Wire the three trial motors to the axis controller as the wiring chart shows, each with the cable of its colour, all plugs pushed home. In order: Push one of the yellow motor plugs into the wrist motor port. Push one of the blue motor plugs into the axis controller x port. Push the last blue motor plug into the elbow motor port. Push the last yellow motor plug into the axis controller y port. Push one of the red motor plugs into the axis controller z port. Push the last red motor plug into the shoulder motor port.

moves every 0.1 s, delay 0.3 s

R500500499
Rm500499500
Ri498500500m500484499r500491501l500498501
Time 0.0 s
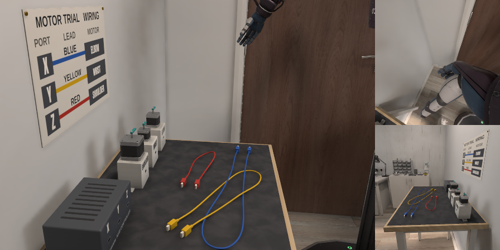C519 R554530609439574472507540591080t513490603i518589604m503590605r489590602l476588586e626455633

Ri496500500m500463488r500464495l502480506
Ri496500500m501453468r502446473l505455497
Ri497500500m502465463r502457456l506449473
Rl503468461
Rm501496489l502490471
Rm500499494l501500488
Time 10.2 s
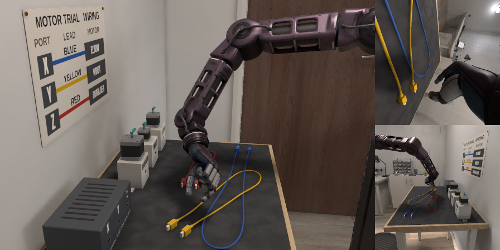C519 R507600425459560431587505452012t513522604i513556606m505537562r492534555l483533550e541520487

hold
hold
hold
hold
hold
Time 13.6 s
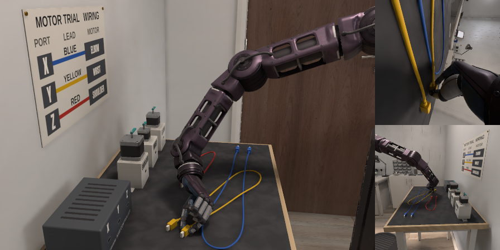C519 R502615417456562435582499443002t513528604i513547605m505537562r492534555l482533550e542538478

Rr500500498
Rt505526487m500500497r500500498l500500498
hold
Rm500500498r500500498l500500498
Rt505526488m500500498l501499500
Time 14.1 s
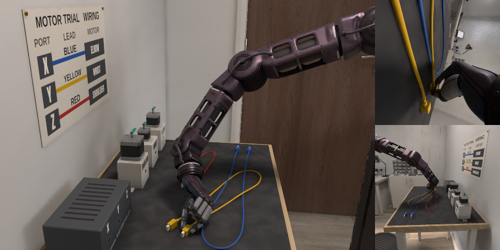C519 R502615417456562435582499443000t511529604i514547605m505537557r492534551l483533547e542538478

hold
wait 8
R501484501
R500471502501501501500
R499471508507504503500
R500480514512507505500
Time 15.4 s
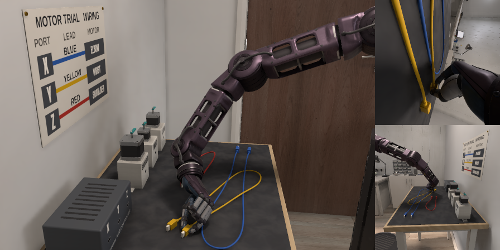C519 R502615417456562435582499443000t512529604i514547605m505537554r492534549l483532545e542538478

R499487521514509506500
R499491525514510507500
R498493529515510507500
R498495531515509506500
R497496533515509506500
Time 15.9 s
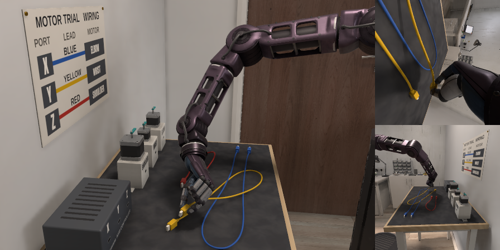C519 R501605423447567448577512437000t512529604i514547605m505537554r492534549l483532545e540521486

R496496534515510506500
R496497536515510507500
R496498536515510507500
R496498537515510507500
R497499537515510506500
